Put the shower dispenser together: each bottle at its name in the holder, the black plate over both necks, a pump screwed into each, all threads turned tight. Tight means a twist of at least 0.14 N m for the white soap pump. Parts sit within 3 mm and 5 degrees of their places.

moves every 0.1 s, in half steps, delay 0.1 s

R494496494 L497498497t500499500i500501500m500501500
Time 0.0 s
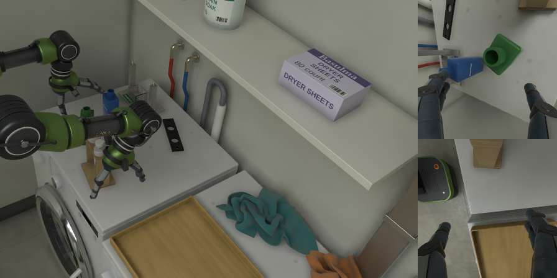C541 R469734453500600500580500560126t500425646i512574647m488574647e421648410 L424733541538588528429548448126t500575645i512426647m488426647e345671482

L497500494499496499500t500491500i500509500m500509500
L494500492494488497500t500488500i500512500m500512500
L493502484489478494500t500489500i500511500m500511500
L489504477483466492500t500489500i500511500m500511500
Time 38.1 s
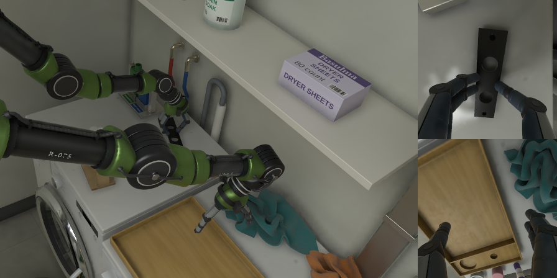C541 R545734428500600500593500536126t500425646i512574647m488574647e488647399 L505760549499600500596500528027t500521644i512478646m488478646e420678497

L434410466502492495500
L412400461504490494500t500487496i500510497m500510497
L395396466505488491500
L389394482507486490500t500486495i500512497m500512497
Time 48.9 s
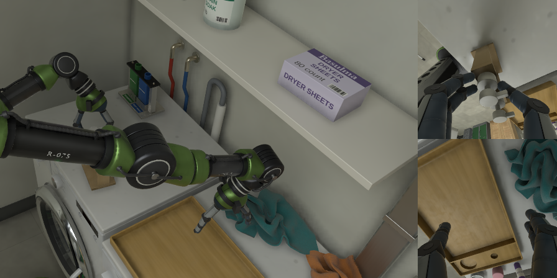C541 R545734428500600500593500536126t500425646i512574647m488574647e489646399 L443730497509597477600491502036t500526645i512470647m488477647e359693451

L497500499t500496500m500505500
Lt500496499i500505499m500504499
Lt500491497i500510498m500508497
Lt500486495i500513497m500511496
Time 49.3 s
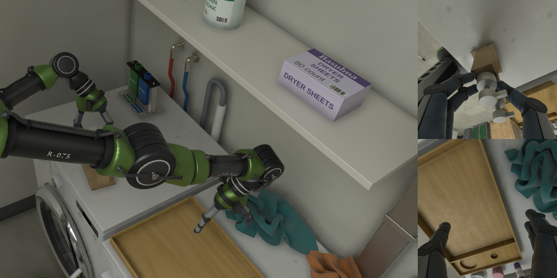C541 R545734428500600500593500536126t500425646i512574647m488574647e489646399 L443730497509597477600491502033t500524645i512470646m488478647e359693451

L499498498
L499484498i500514497m500512496
L500466500
L500438500t500488496i500510498m500513496
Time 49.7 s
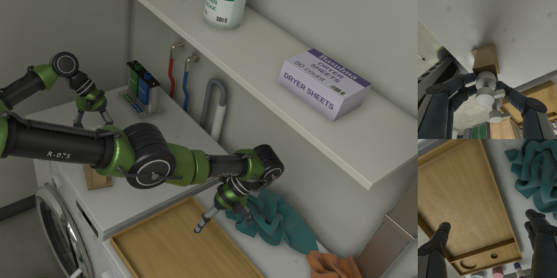C541 R545734428500600500593500536126t500425646i512574647m488574647e489646399 L443729497509597477600491502027t500521644i512476646m488479646e359693451

L500414500t500487496i500506499m500514496
L499392498t500492498i500503500m500511497
L497384499
L497388499t500491498i500505499m500513496
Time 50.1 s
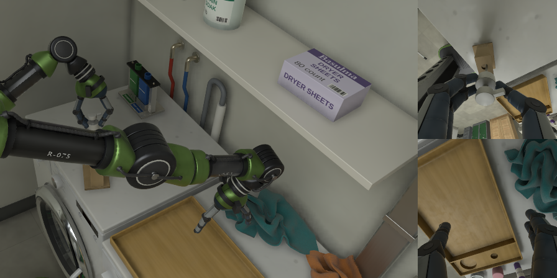C541 R545734428500600500593500536126t500425646i512574647m488574647e489646399 L444714498509597477600491502027t500521644i512476646m488478647e362694454

L497400499t500489496i500506498
L500422504t500487496i500507498m500515495
L503444516
L512466541500498500500t500489497i500505499m500514496
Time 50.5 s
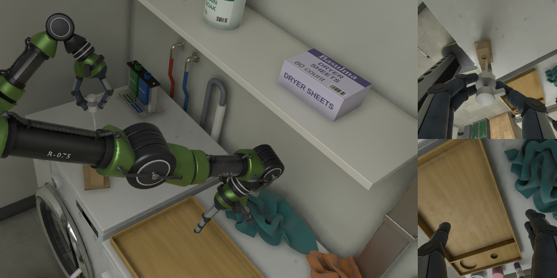C541 R545734428500600500593500536126t500425646i512574647m488574647e489646399 L444698498509597477600491502027t500521644i512476646m488479647e369695461

L521482567504494498500t500491497i500504499m500512496
L531490598507490497500
L534494620511486495500
L535492636514484492500
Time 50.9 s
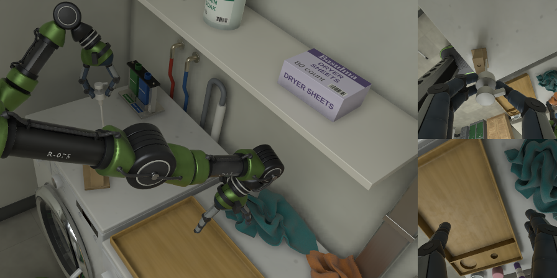C541 R545734428500600500593500536126t500425646i512574647m488574647e489646399 L448694510511597479599490506027t500521645i512476646m488479647e377695469

L534492643515482489500t500490497i500505499m500513496
L533490645515480485500t500488496i500506498m500514495
L533490647514480483500t500487496i500507499m500515495
L534494645512480479500
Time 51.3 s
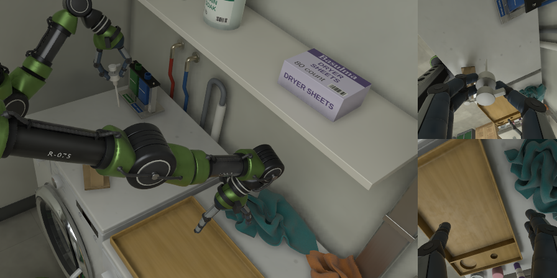C541 R545734428500600500593500536126t500425646i512574647m488574647e489647399 L454693535519597488597483515027t500521645i512476646m488479647e385693481

L534496645510480478500
L535494642509480476500i500507498
L536490638506480475500
L534488620505484478500
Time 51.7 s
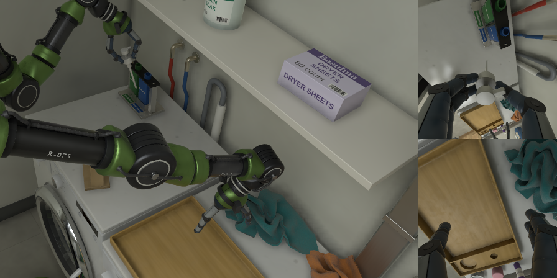C541 R545734428500600500593500536126t500425646i512574647m488574647e489647399 L460692561532595495592470525026t500521645i512476646m488479647e390690493

L532490600503488483500
L525498570502492490500
L519506542502494495500
L511508519
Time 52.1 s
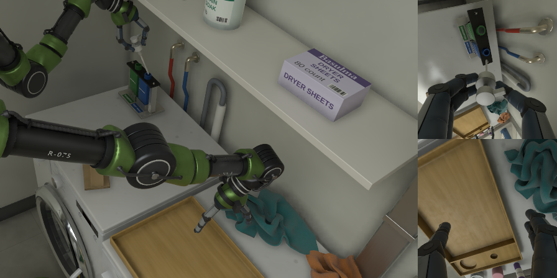C541 R545734428500600500593500536126t500425646i512574647m488574647e488647399 L466691578540591499587462530026t500521645i512476646m488479647e393686503

Lt500492498i500503499m500512496
hold
hold
Lt500491497
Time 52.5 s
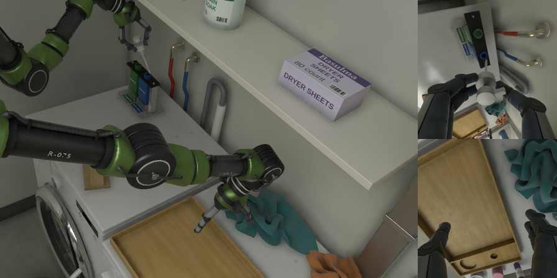C541 R545734428500600500593500536126t500425646i512574647m488574647e488647399 L467693579541591500587461531027t500522645i512476646m488479647e394685504

hold
hold
hold
L500496496
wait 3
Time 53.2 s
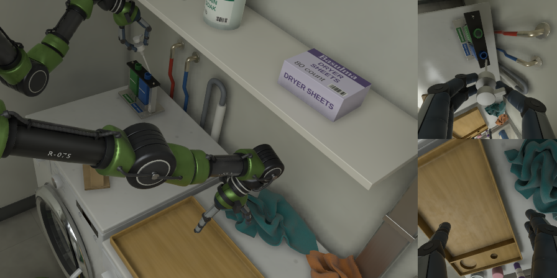C541 R545734428500600500593500536126t500425646i512574647m488574647e488647399 L467692579541591500587461531027t500521645i512476646m488479647e394685504

L498500495503496501500
L498500495506494504500t500492498i500503500
L499502492507492506500t500493498i500502500m500511497
L499502492508490507500
L499504492508490507500m500510497
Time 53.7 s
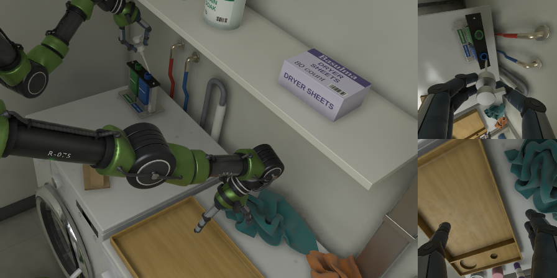C541 R545734428500600500593500536126t500425646i512574647m488574647e488647399 L467693579539592503586462533027t500522645i512476646m488479647e394686502

L499506494510490507500
L503514497505494506500
L507526501501496506500
L515540509497498508500
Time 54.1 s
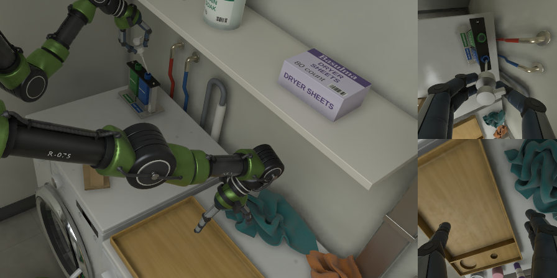C541 R545734428500600500593500536126t500425646i512574647m488574647e488647399 L467694579535593509586464536028t500522645i512476646m488479647e394687500

L519548513493500510500
L523552516492500512500
L523552516492500512500t500492498m500511496
L522550514491500513500i500503499m500512496
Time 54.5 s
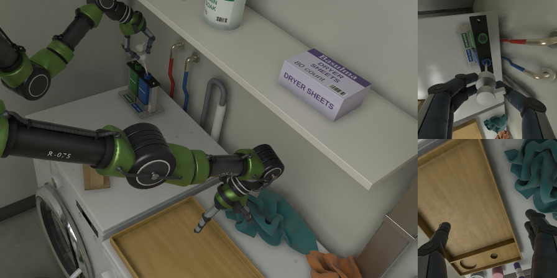C541 R545734428500600500593500536126t500425646i512574647m488574647e488647399 L470702581530595506588470537028t500522645i512476646m488479647e396686502

L522546514490500516500t500491497i500504499m500513496
L519542513486500517500t500490497
L519538513485500520500
L516536510485500520500
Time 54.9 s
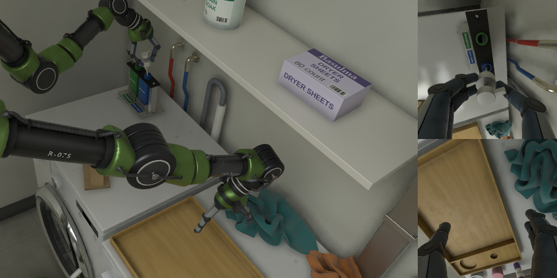C541 R545734428500600500593500536126t500425646i512574647m488574647e488647399 L474711584521598500590481539027t500522645i512476646m488479647e401682507

L514536507487500519500
L509536505491500513500
L505534502493500510500
L502530499
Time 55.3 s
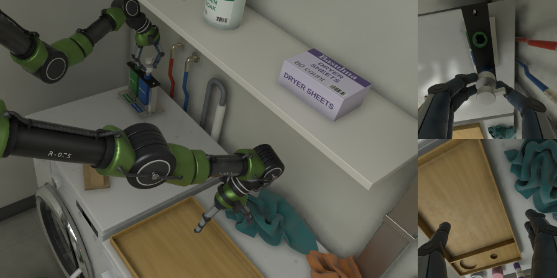C541 R545734428500600500593500536126t500425646i512574647m488574647e488647399 L477718586510599491591494540027t500522645i512476646m488479647e406677513

L498524496
L498520496
L498516496500506500500
L498510496500540500500
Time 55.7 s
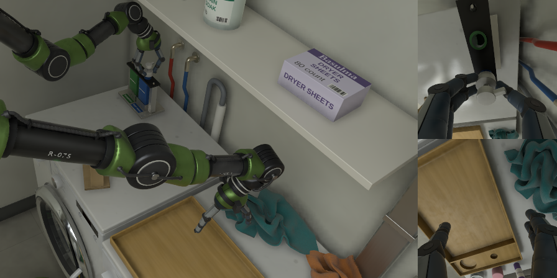C541 R545734428500600500593500536126t500425646i512574647m488574647e488647399 L477723586508599489592497540027t500522645i512476646m488479647e407676513

L499504498500578500500
L499500498502608499500
L499500498502618499500
L498500496500622500500
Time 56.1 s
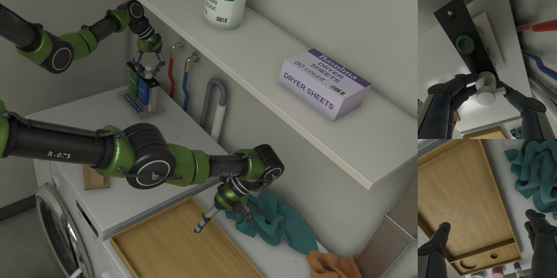C541 R545734428500600500593500536126t500425646i512574647m488574647e488647399 L477725586503599488600498505027t500521645i512476646m488479647e409671519

L498498496499616498500t500493498i500502500m500509497
L498498495497582499500t500498499i500501500m500503499
Lt500501500i500499500m500499500
Lt500502500i500498500m500498500
